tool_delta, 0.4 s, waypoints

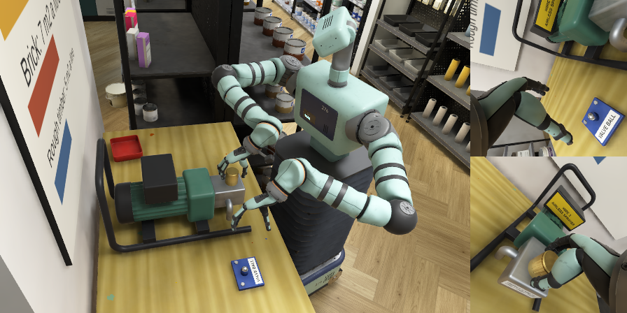R 53 789 864, 0 100 0, -100 0 -8, 54, tips 13 6 105, 20 73 106, 5 73 105. L 105 780 639, -4 92 -38, 99 8 9, 81, tips 13 10 103, 20 -89 104, 6 -90 105. Base. Camera 963, 5 63 77, 100 -7 0

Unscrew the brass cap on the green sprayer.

R500500500500500500489t500507500i500493500m500498500 L500500500500500500500t500500500i500500500m500500500 B500500500
